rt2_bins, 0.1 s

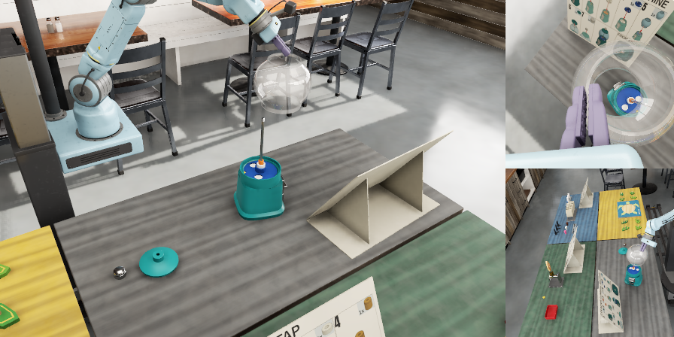R 492 -523 473, 52 -46 -72, -66 -75 0, 4. Base. Camera -203 -1424 879, 45 68 -58, 84 -53 3

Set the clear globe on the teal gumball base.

0 113 124 130 128 129 124 253 128 128 128
